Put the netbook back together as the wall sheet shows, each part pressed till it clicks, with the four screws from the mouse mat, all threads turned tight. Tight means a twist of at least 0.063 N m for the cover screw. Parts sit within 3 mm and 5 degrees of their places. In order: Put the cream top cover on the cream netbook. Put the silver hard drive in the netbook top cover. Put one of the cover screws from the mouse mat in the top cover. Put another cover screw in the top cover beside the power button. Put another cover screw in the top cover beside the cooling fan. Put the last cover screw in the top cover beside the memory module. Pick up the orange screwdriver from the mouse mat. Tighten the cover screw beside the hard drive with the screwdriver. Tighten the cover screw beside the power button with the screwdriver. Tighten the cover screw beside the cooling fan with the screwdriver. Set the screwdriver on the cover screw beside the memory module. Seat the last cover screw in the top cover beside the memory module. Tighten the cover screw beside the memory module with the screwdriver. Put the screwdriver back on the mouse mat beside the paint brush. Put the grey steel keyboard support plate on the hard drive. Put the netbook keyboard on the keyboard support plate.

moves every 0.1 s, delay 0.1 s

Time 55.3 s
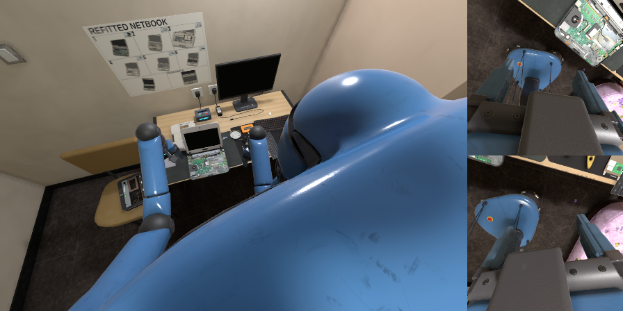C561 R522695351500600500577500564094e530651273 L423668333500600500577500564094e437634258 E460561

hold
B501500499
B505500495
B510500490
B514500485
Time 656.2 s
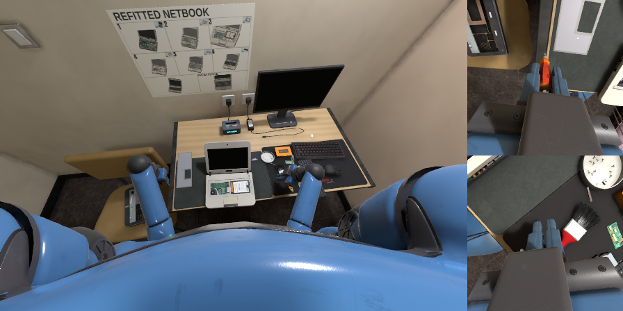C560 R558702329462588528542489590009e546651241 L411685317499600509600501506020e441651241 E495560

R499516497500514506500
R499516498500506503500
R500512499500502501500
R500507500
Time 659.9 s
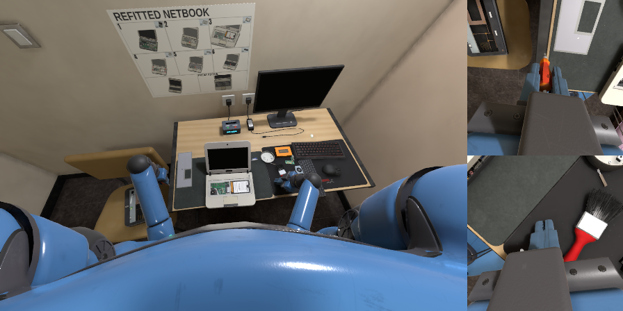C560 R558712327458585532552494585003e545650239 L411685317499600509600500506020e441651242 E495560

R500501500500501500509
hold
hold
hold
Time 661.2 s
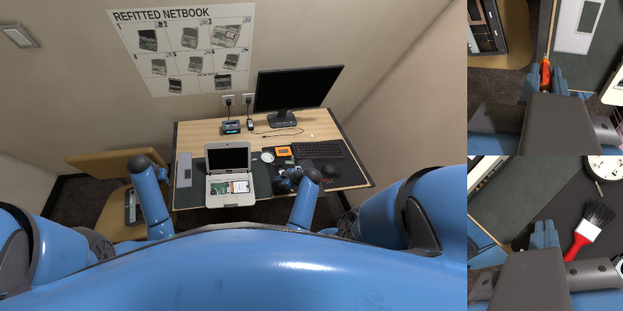C560 R554705327460588527547494588004e545650239 L411685317499600509600501506020e441651241 E495560

R465495499493481484500
R461496496494481484500
R459496493495481483500
R459496492496481483500
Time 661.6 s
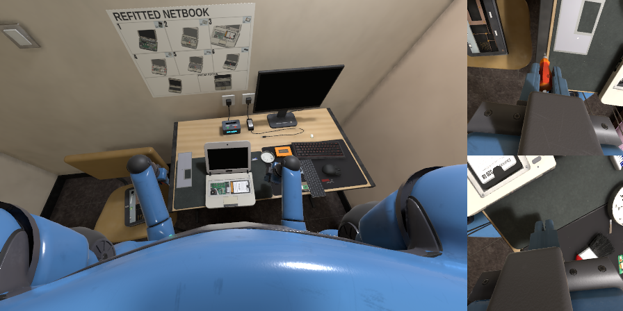C560 R539702327478597508519496598004e549651242 L411685317499600509600501506020e441651241 E495560

R465501492497485486500
R474505494498489490500
R487508496498494495500
R496508499
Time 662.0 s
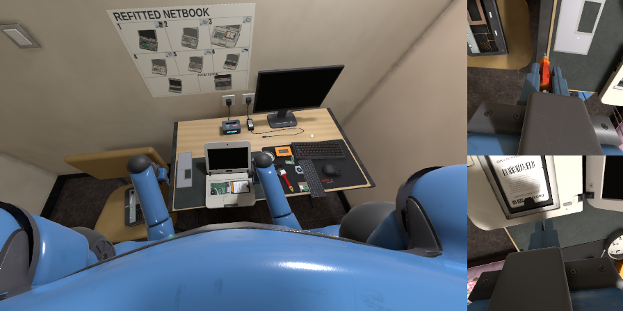C560 R524703323499600501495499600004e550651247 L412685317499600509600501506020e441651241 E495560

R500506500
hold
hold
hold
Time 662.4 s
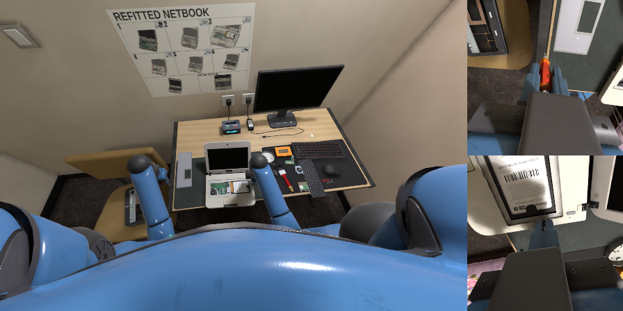C560 R523705323500600500494500600004e549651248 L411685317499600509600501506020e441651241 E495560

R499502499
R499504499
R499505499
R499504499
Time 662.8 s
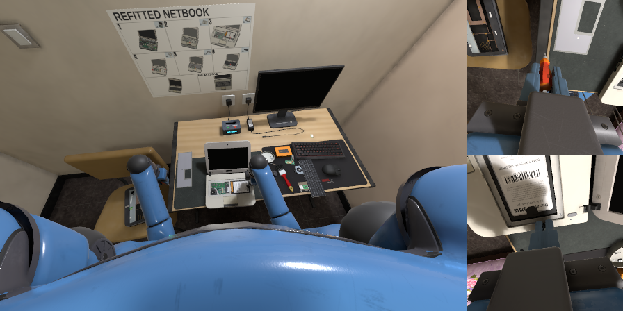C560 R523706323500600500494500600004e549651248 L411685317499600509600501506020e441651241 E495560

R499502500
R500501500
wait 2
R499500500
hold
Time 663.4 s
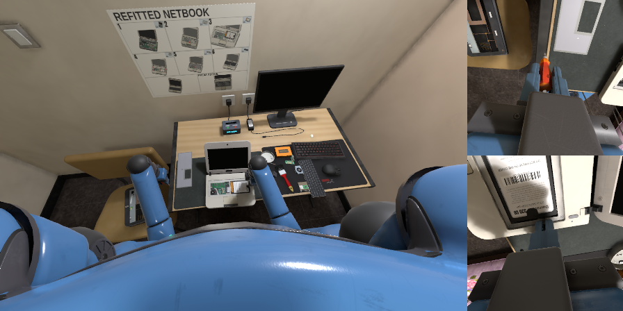C560 R523707323500600500494500600004e549651248 L411685317499600509600501506020e441651241 E495560

R498499500
R497499500
R497499500
hold
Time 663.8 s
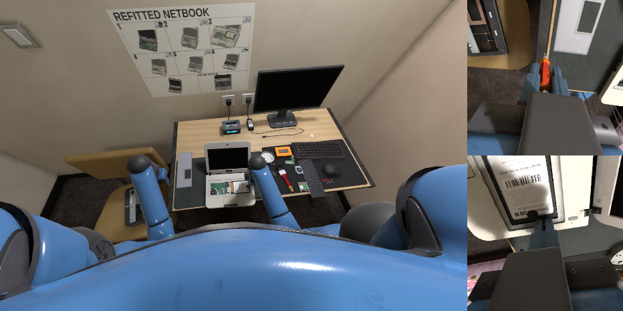C560 R522707323500600500494500600004e549651248 L411685317499600509600501506020e441651241 E495560

hold
hold
R501499500
R502499500
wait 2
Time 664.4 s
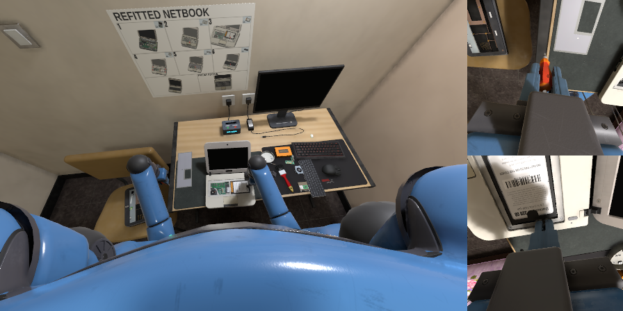C560 R522707323500600500494500600004e549651248 L411685317499600509600501506020e441651241 E495560

hold
R502500500
R503501500
R502501500
R501501500
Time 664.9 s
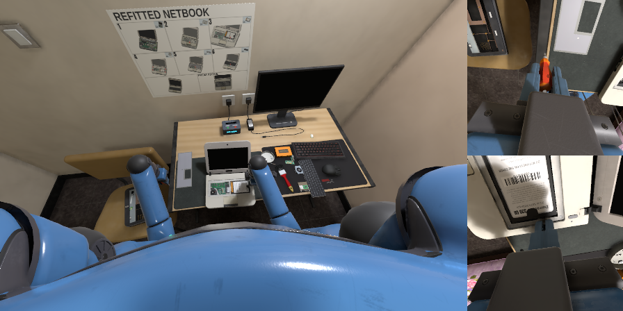C560 R522707323500600500494500600004e549651248 L411685317499600509600501506020e441651241 E495560

hold
R499500499
hold
R500500500
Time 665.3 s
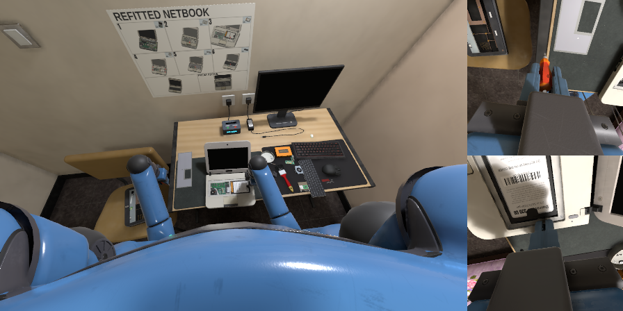C560 R522707323500600500494500600004e549651248 L411685317499600509600501506020e441651241 E495560

hold
hold
R499500500
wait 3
R499500500
hold
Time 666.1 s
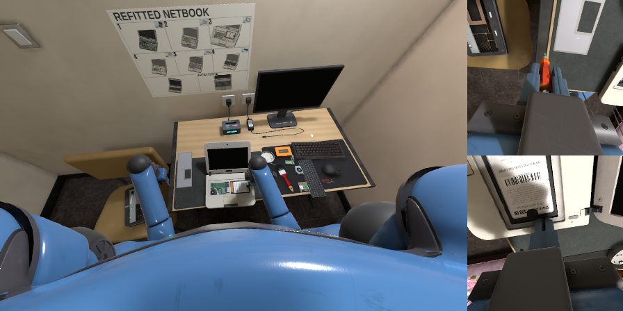C560 R522707323500600500494500600004e549651248 L411685317499600509600501506020e441651241 E495560

R499500500
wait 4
R499499499
hold
R499499500
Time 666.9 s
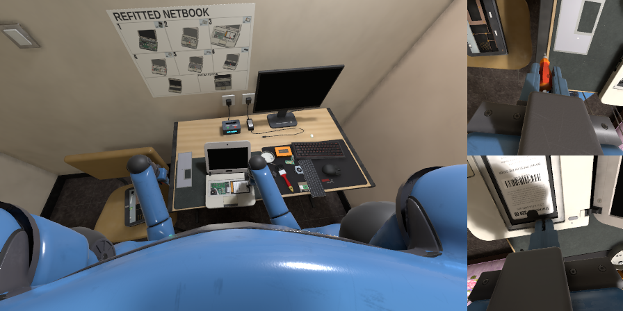C560 R522707323500600500494500600004e549651248 L411685317499600509600501506020e441651241 E495560

hold
hold
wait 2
R501495500
R503490500501501501500
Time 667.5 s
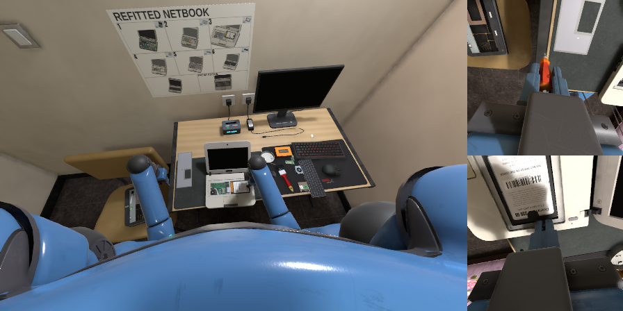C560 R521707323500600500494500600004e549651248 L411685317499600509600501506020e441651241 E495560

R512488502501504504500
R524489505502508508500
R535494507503514514500
R542498508504518518500
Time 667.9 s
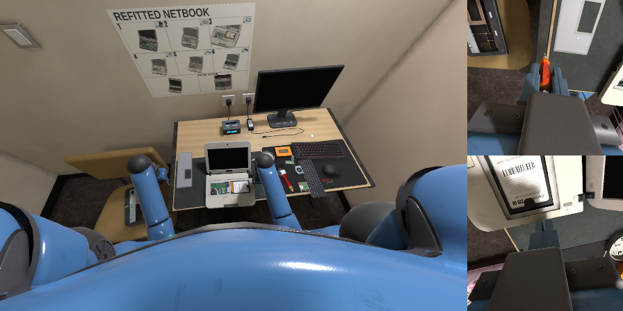C560 R527702324493600502500498600004e550651246 L412685317499600509600500506020e441651241 E495560

R545498510505519518500
R544498509505519518500
R539502505506519517500
R533506500507519514500
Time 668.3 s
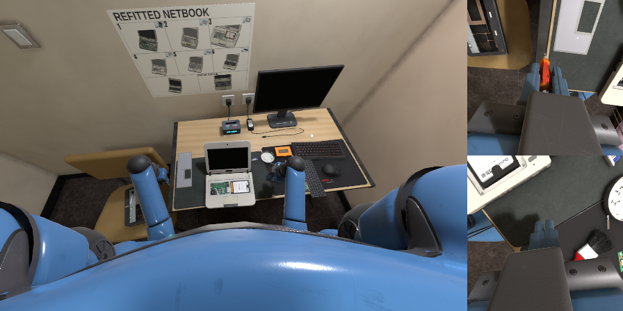C560 R546701328467593514529496596004e548651242 L411685317499600509600500506020e441651241 E495560

R524513498506515510500
R515519498504509506500
R507520499502504503500
R502517499
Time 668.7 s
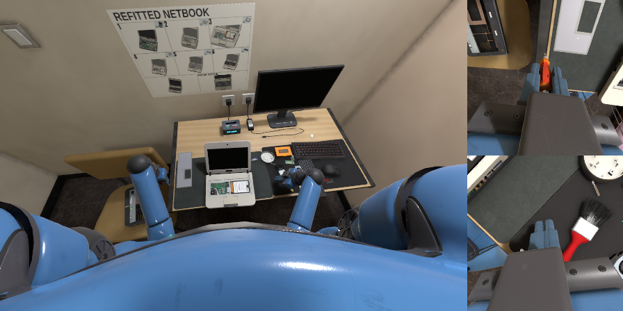C560 R557706328457585530550495586004e545651240 L411685317499600509600500506020e441651242 E495560

R500511500
R500505500
hold
R500500500
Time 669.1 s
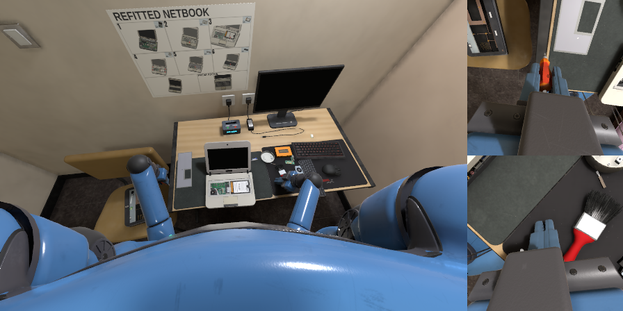C560 R558712327456584531551494586004e545651240 L411685317499600509600501506020e441651241 E495560

hold
hold
R500500500500500500510
R500500500500500500506
hold
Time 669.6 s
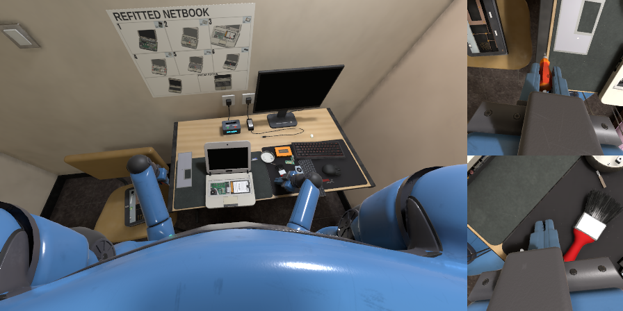C560 R558712327456584531551494586004e545651240 L411685317499600509600501506020e441651241 E495560

hold
hold
hold
hold
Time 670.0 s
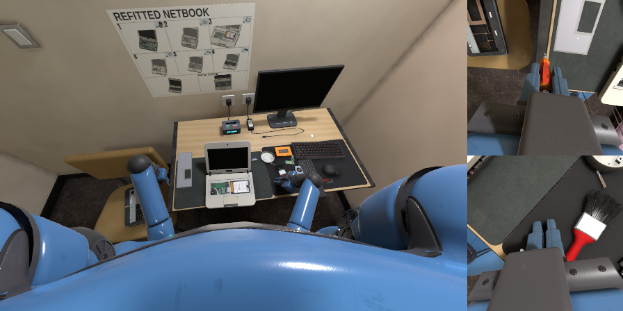C560 R558712327456584531551494586009e545651240 L411685317499600509600501506020e441651241 E495560

hold
R500500499499503500500
R501501498499505499500
hold
R501501499500501500500
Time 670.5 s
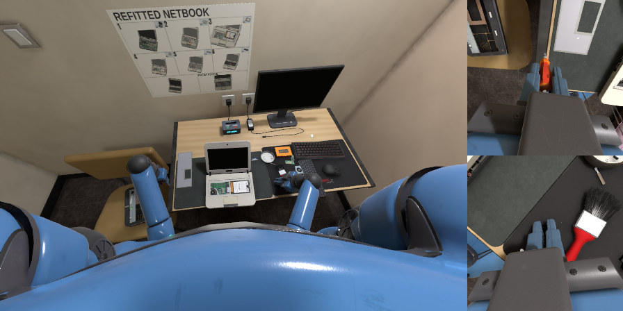C560 R558712327459585533555495584009e544650239 L411685317499600509600501506020e441651241 E495560

hold
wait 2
R501501498
hold
hold
